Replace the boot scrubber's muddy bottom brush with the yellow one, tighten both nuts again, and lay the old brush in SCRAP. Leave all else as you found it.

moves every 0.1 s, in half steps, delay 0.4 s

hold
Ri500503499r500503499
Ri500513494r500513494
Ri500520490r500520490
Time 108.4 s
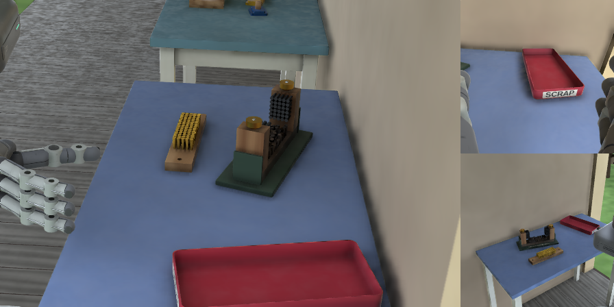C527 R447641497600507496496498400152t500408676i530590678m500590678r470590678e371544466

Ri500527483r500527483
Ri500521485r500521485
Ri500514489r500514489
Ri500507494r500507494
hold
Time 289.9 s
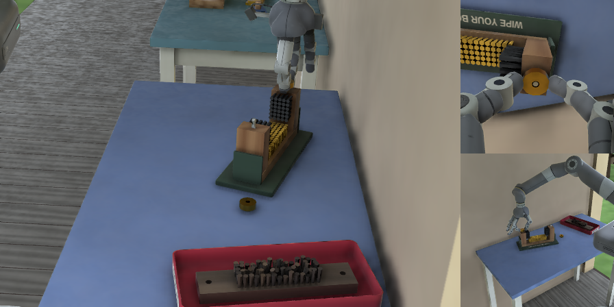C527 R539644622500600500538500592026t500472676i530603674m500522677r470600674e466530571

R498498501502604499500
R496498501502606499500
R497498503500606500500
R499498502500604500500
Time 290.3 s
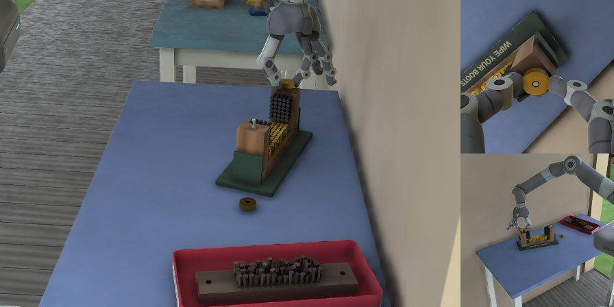C527 R539644622500600500593500538026t500472676i530603674m500522677r470595676e465529576

R499498502500604500500
R499498502500604500500
R499498502500604500500
R499498502502604499500
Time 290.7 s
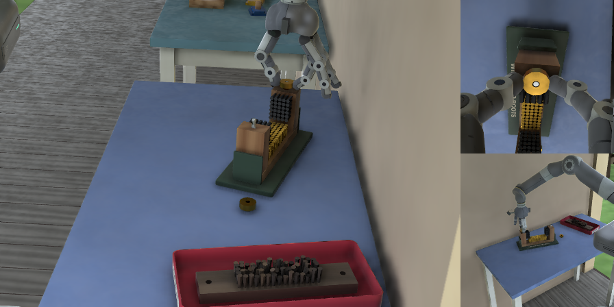C527 R539644621500600500591500459026t500472676i530603674m500522677r470594676e463527581

R499498502502604499500e491498521
R499498502500604500500
R499498502500604500500
R499498502500602500500
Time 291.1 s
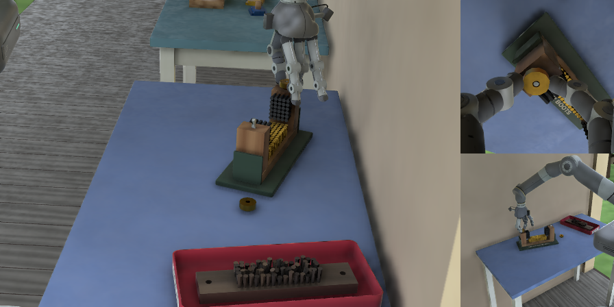C527 R538644621500600500534500406026t500473676i530603674m500522677r470594676e460526587

R500498500500602500500
R500498500500604500500
R500498500500576500500
R500498500500534500500
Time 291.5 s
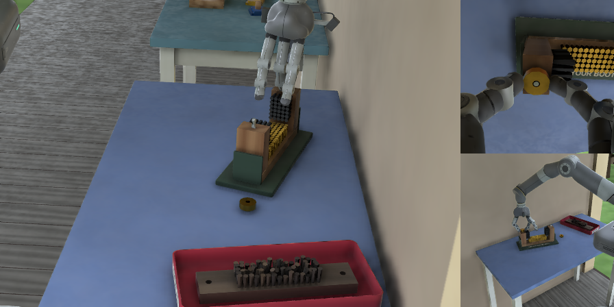C527 R538644622500600500456500410026t500473676i530603674m500522677r470594676e458526593

hold
hold
hold
hold
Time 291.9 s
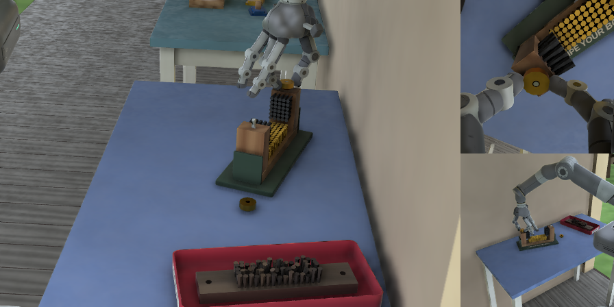C527 R538644622500600500411500454026t500473676i530603674m500522677r470594676e455527599

hold
R499496498
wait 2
Rt500510497i500504498m500485495
Rt500503499i500501499m500496499
Rt500499500i500500499m500501500
R499498498500492500500t500498500i500499501m500502500
R499498498500452500500t500497500m500503500e507494480
